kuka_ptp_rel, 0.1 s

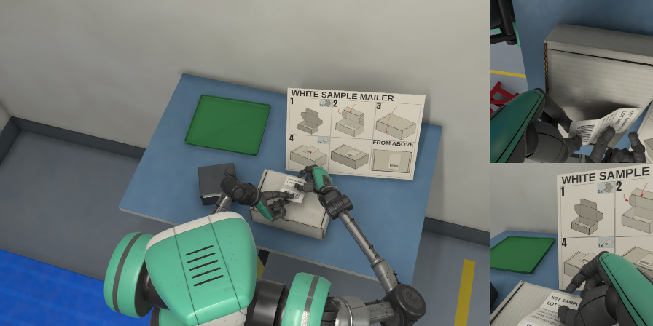R joints 35 45 -53 101 44 -28 62, 530 -57 115, 9 70 -71, 99 -1 11, 9, tips 15 29 124, 15 64 125, 7 43 74, -10 40 66, -21 39 60. L joints 11 0 -21 110 32 -87 167, 454 -46 127, 58 -77 -26, 41 0 91, 0, tips 15 -39 124, 17 -51 125, 7 -45 65, -10 -42 58, -22 -41 53. Torso joints 337. Base. Camera -325 -298 1716, 47 23 -85, 29 -95 -10

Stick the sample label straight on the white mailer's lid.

R: PTP_REL {A1 -0.28, A2 -0.33, A3 -0.23, A4 -0.76, A5 -0.12, A6 0.69, A7 -0.35}
R: GRIP(9.4)
L: GRIP(0.4)
